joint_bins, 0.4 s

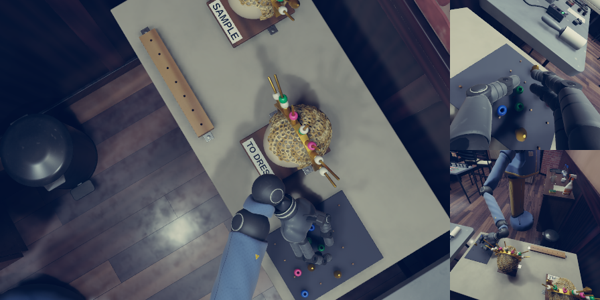R joints 2 52 -2 72 25 -108 161, 457 -992 61, -55 -57 -61, -83 47 30, 20, tips 0 -22 177, 15 21 179, -15 21 178. Torso joints 786. Base. Camera 574 -757 1520, 9 1 -100, -2 -100 -1

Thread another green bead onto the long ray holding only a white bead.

134 126 115 117 150 134 114 33 128 128 128 128 128 128 128 128 128 128 128 128 128
